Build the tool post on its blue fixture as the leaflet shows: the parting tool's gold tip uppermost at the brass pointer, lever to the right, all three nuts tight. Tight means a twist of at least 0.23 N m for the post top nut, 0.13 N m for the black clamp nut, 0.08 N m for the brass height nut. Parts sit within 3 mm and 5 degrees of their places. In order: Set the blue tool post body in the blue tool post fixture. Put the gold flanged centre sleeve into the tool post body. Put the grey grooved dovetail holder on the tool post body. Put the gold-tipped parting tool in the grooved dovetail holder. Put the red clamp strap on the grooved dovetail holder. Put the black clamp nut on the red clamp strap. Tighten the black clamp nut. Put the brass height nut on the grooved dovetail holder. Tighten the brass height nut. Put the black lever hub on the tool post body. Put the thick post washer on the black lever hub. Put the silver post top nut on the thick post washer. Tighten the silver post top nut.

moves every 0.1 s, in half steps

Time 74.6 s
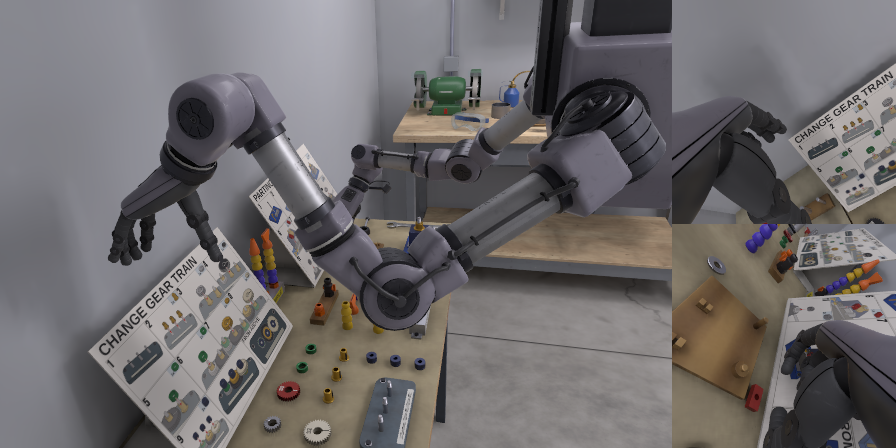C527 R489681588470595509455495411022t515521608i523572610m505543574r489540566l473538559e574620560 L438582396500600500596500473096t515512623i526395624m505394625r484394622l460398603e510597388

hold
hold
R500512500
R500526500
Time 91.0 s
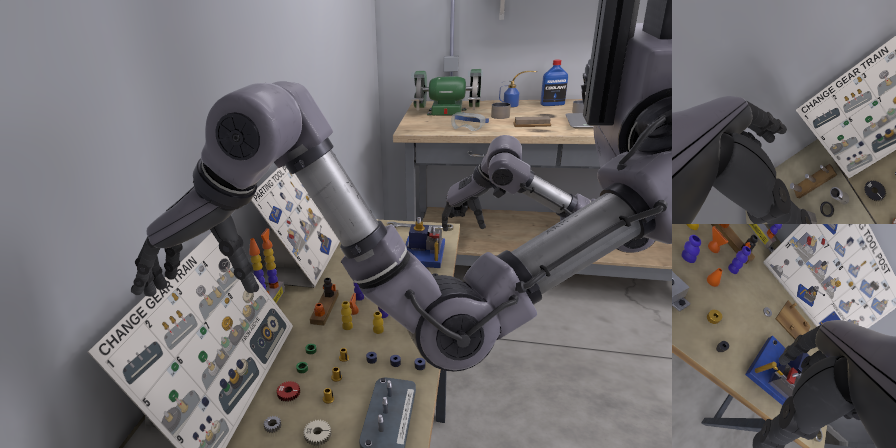C527 R568655538514597518403509524049t515504626i525593626m505543574r489540566l473538559e652642499 L453582376500600500596500473096t515512623i526395624m505394625r484394622l460398603e525597368

R464504482488440507500t500501498i499490500
R462512481487438506500t500504499i499490500
R461518479486438504500t500508500i499490500
R460524480485440502500t500510500i499489500
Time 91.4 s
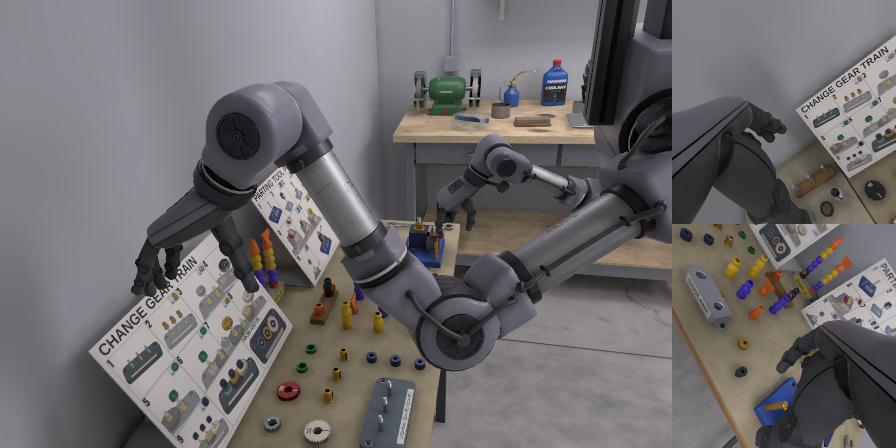C527 R561656535504599515401506485041t515507624i524581626m505543574r489540566l473538559e656636522 L453582376500600500596500473096t515512623i526395624m505394625r484394622l460398603e525597368

R458530481485440502500t500510500i499489500
R459538483486438499500t500509500i500494500
R461546482486440499500t500508500i500495500
R465552484487446498500t500505500
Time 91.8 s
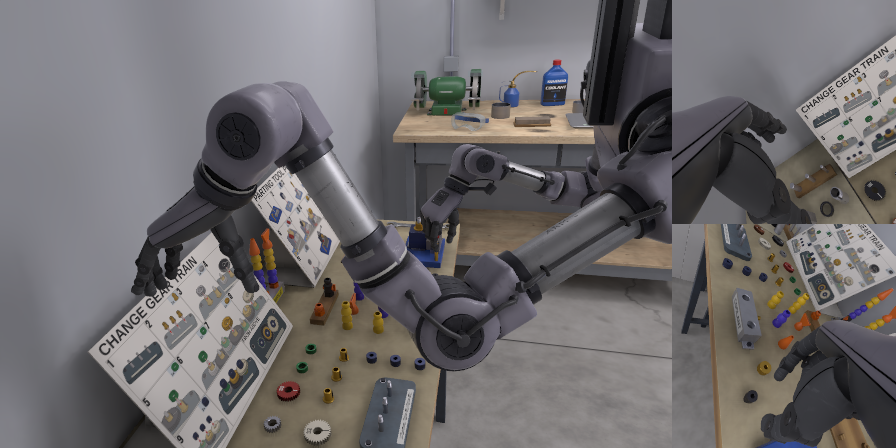C527 R552665530499600505420503440022t515520625i523570626m505543574r489540566l473538559e647635530 L453582376500600500596500473096t515512623i526395624m505394625r484394622l460398603e525597368

R474556488489456497500t500502499i499493498m500500499
R484550493495472499500t499500500i500499500m500500501
R493540497497486499500t500503500i500501500m500500501
R499522498t500503500i500499500m500500501
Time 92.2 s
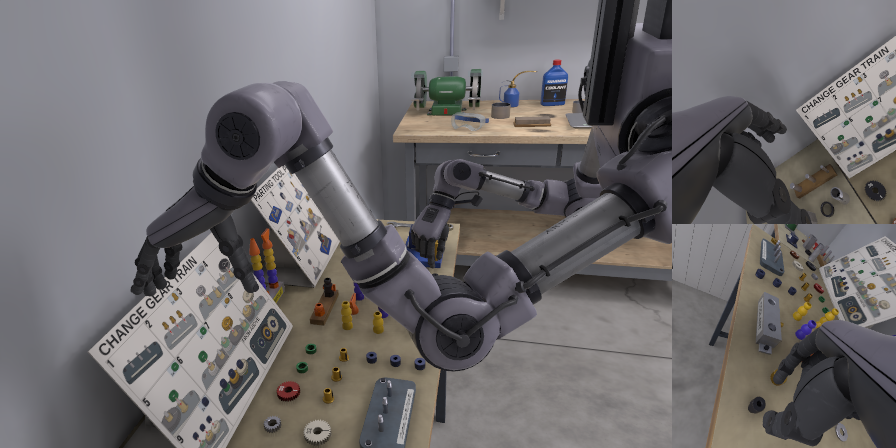C527 R548675528500600500436500423018t515522624i522567626m505543575r489540566l473538559e638638527 L453582376500600500596500473096t515512623i526395624m505394625r484394622l460398603e525597368

R500508500500498500500t500501500i500501500
Rt500501500i500500499
Rt500501500i500502500
hold
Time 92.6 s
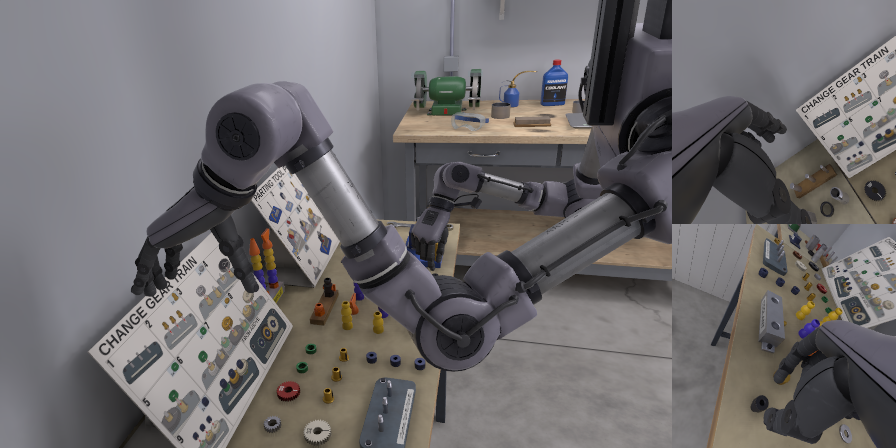C527 R548676528500600500436500423016t515525624i522567625m505543575r489540566l473538559e638638527 L453582376500600500596500473096t515512623i526395624m505394625r484394622l460398603e525597368

R498512501
R499524503
R500534500
R500538500
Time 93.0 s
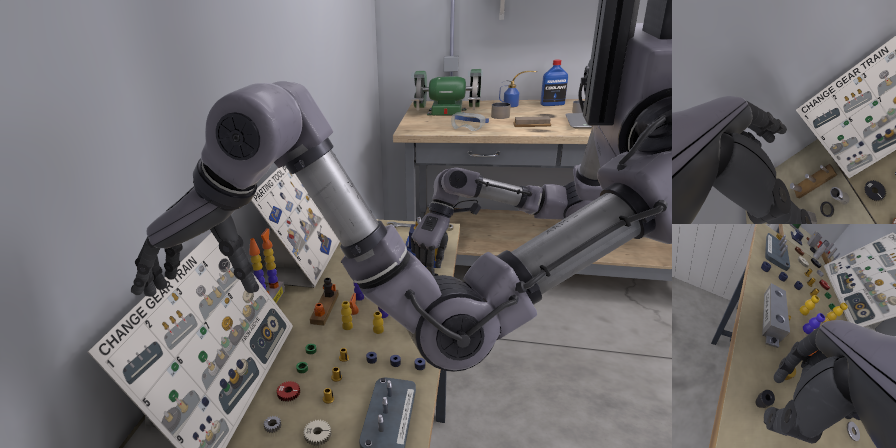C527 R548681528500600500436500423016t515525624i522568625m505543575r489540566l473538559e637639525 L453582376500600500596500473096t515512623i526395624m505394625r484394622l460398603e525597368

R500534500
R500526500
R500514500
R500506500
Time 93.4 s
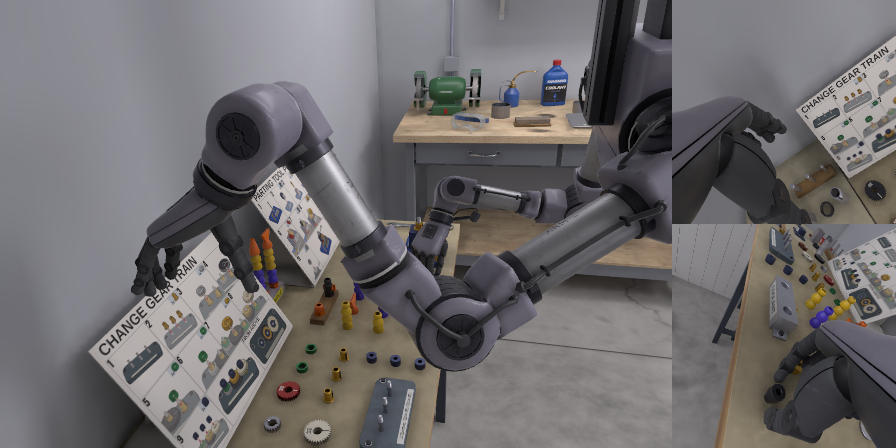C527 R548686528500600500436500423016t515525624i522568625m505543575r489540566l473538559e637640523 L453582376500600500596500473096t515512623i526395624m505394625r484394622l460398603e525597368

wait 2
Rt500501500
Rt500505500i500496500
hold
Rt500504500i500496500
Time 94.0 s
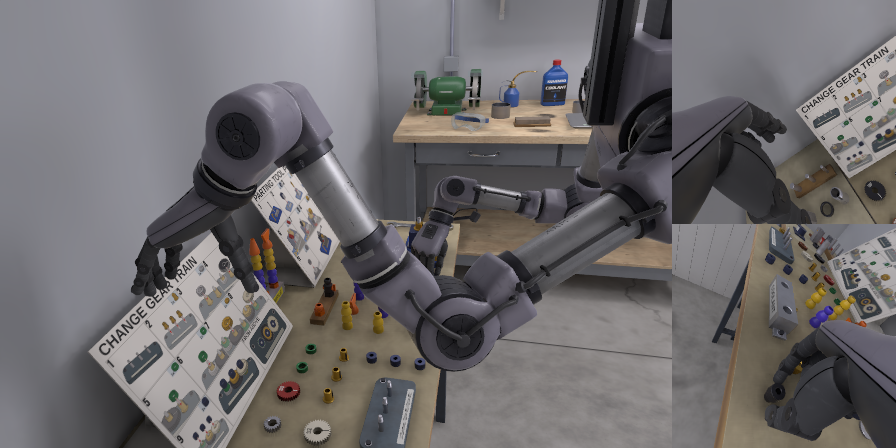C527 R548686529500600500436500423012t515528624i522566625m505543575r489540566l473538559e637640523 L453582376500600500596500473096t515512623i526395624m505394625r484394622l460398603e525597368

Rt500504500i500496500
Rt500504500i500496500
Rt500504500i500496500
Rt499500500i500499500
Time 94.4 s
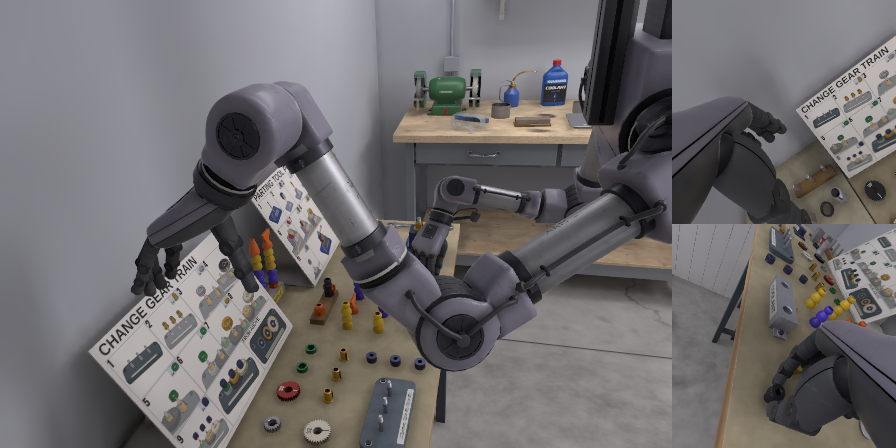C527 R548686529500600500436500423006t515532625i522562626m505543575r489540566l473538559e637640523 L453582376500600500596500473096t515512623i526395624m505394625r484394622l460398603e525597368

Rt500504498i499495498m500500499
Rt501509497i499491497m500500497r500500497l500500498
Rt502511496i499490496
Rm500500497r500500497l500500497
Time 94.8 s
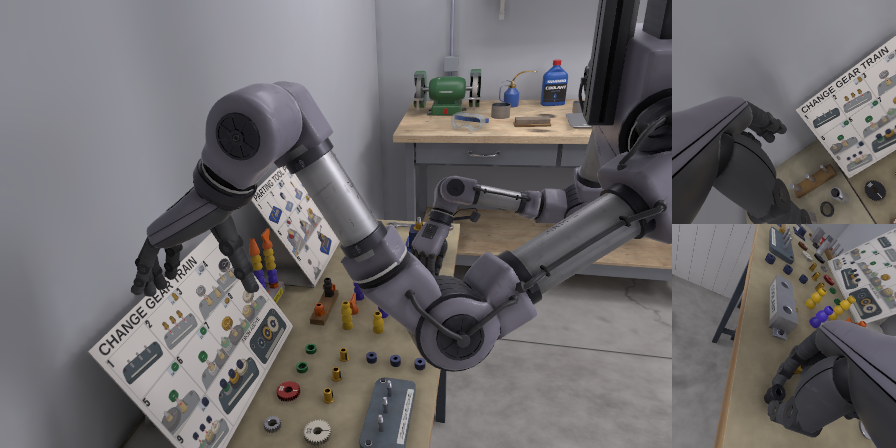C527 R548686529500600500436500423004t515533624i522560625m505543572r489540563l473538558e637640523 L453582376500600500596500473096t515512623i526395624m505394625r484394622l460398603e525597368

Rt502510497m500500497r500500497
Ri499490497m500500497l500500498
Rm500500497r500500497l500500498
R500498500t502506499i500493498m500500497r500501497l500500498
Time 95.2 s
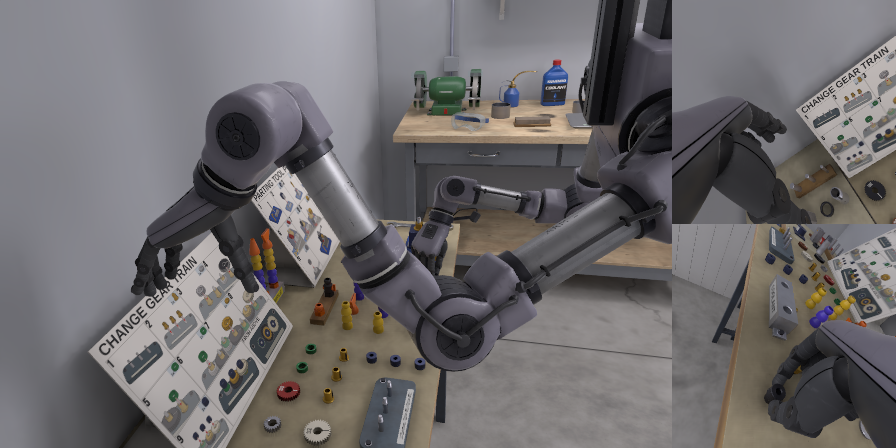C527 R548686529500600500436500423004t514533623i522560625m505544569r489540560l473538555e637640523 L453582376500600500596500473096t515512623i526395624m505394625r484394622l460398603e525597368

R500486500t502503500i500496499m500500497l500501498
R501472502r500501499
R502456508m500501499l500501499
R503442517499498498500t501505499r500500501
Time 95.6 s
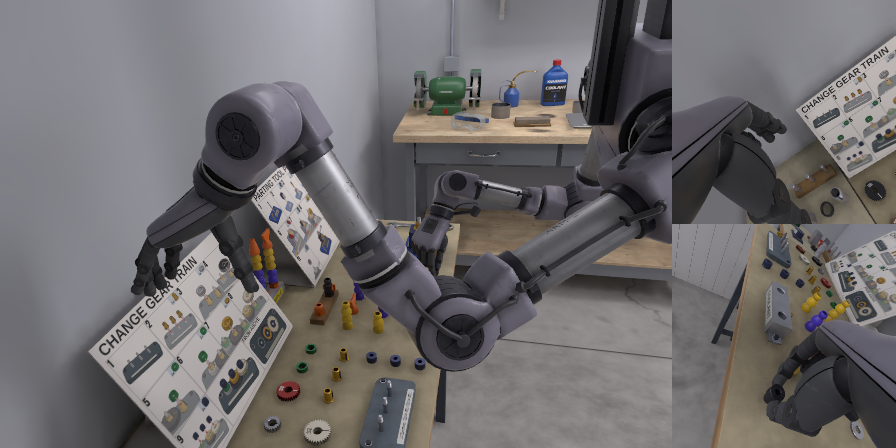C527 R548681529500600500436500423005t515532624i522561625m505544566r488541558l473539553e638639525 L453582376500600500596500473096t515512623i526395624m505394625r484394622l460398603e525597368

R504432537500494500500
R508426559500490500500m500500501l500500501
R511432580500488500500t501507498i500494498
R513444590497488499500t501508498i500493498m500500499r500501499l500501499
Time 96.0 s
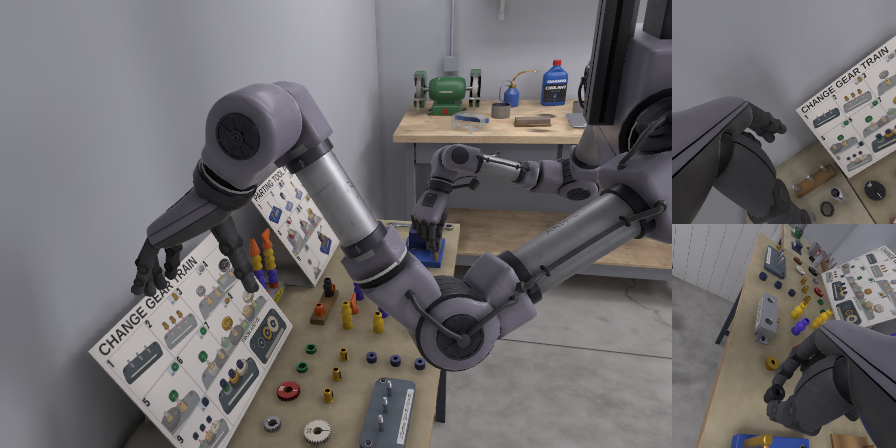C527 R550666540500600501441501419005t515532624i522561625m505544566r488541559l473539554e640628545 L453582376500600500596500473096t515512623i526395624m505394625r484394622l460398603e525597368

R513464590497488499500i500492497m500500498r500501498
R512482582500490500500t501509497i499491497m500500497l500501498
R509502560500492500500r500501498
R505516539500494500500
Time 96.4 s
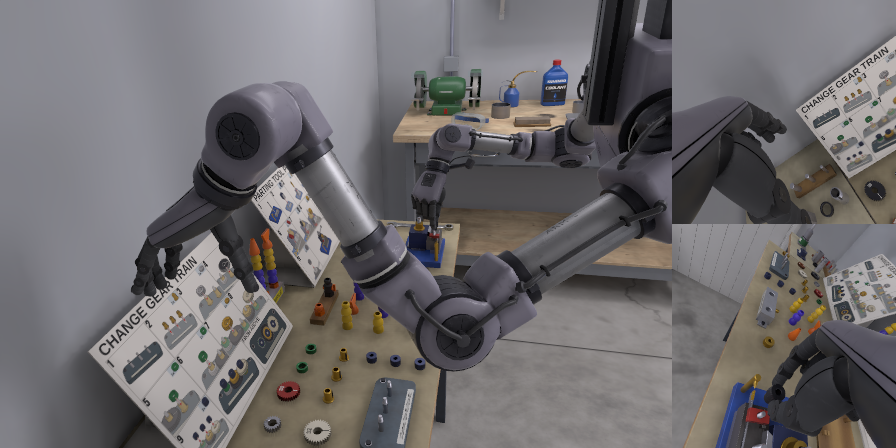C527 R552662557500600500447500415004t514533624i522560625m505544564r488543557l472540552e640615559 L453582377500600500596500473096t515512623i526395624m505394625r484394622l460398603e525597368

R503516517t502509498i499491497m500501499l500500499
R501506506
hold
hold
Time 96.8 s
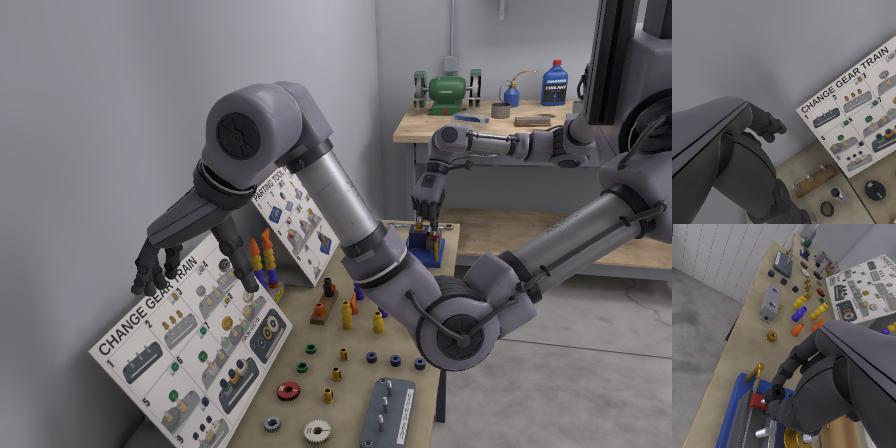C527 R553663559500600500449500414005t514533624i522560625m505545563r488543556l472540551e640615559 L453582376500600500596500473096t515512623i526395624m505394625r484394622l460398603e525597368

hold
hold
R497502499500498500500
R497506499
R497508499t502507498i499492498
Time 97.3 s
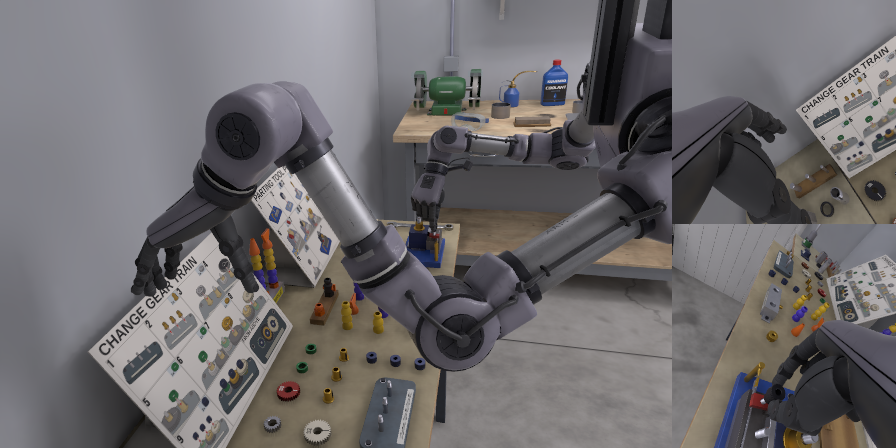C527 R552664559500600500449500414005t514533624i522560625m505545563r488543556l472540551e639616559 L453582376500600500596500473096t515512623i526395624m505394625r484394622l460398603e525597368

R500508500t502506498i499494498m500499501l500500501
R501508502r500499501
R500508500t502506499m500499502
R500508500r500499502l500500501
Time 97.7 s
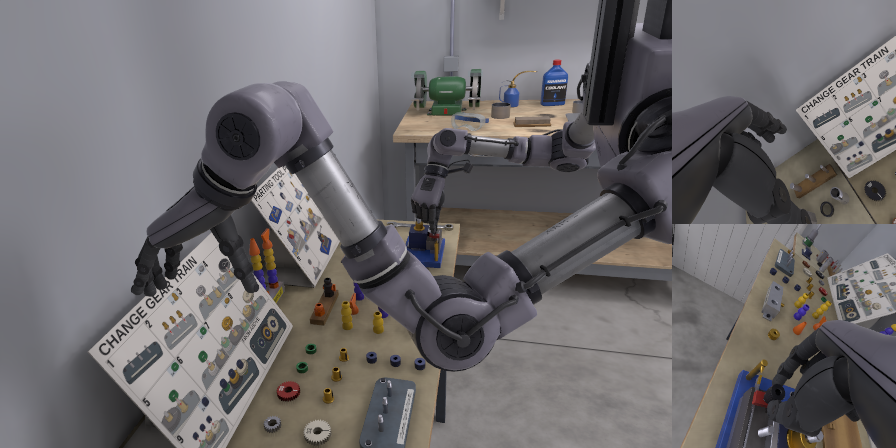C527 R552666559500600500449500414005t515532624i522560625m505544564r488542557l472540552e639617558 L453582376500600500596500473096t515512623i526395624m505394625r484394622l460398603e525597368

R500508500
R500500500
Rt502508498
Rr500500499
hold
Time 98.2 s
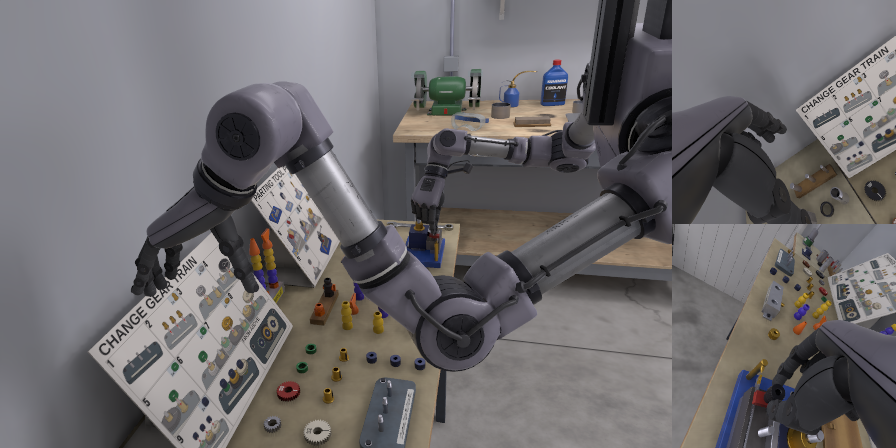C527 R552666559500600500449500414005t515533625i522560625m505544565r488542558l472540552e639617557 L453582376500600500596500473096t515512623i526395624m505394625r484394622l460398603e525597368

Rm500500499
hold
R500500500500502500500t502506498i500495499
R501500502500532500500t502505498m500500501r500500501
R502502503500576500500m500500502l500499501
R505502504500604500500t501507498
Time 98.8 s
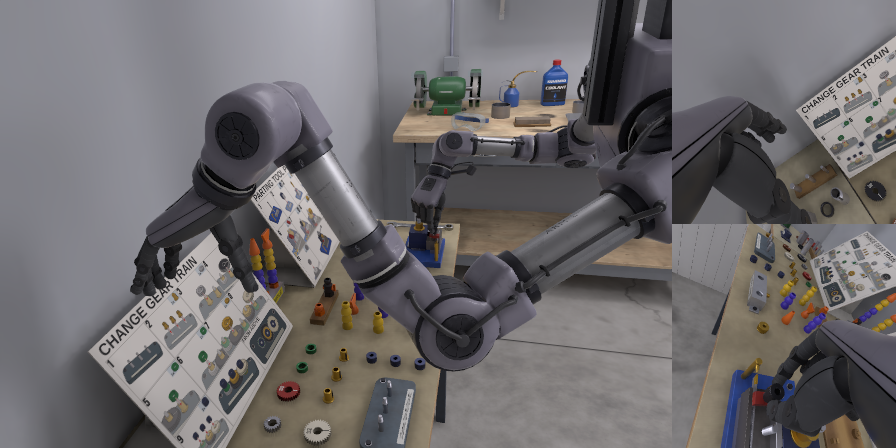C527 R552666560501600500429501430005t516533624i522560626m505544565r488542558l472540553e646614559 L453582376500600500596500473096t515512623i526395624m505394625r484394622l460398603e525597368

R504500502501610502500i499493498
R503500501501610502500t501507498i499491497m500500499l500500499
R503500498499612503500t502508498i499490496m500501498r500501499l500501498
R503498501502612503500t502510497i499489496r500501498
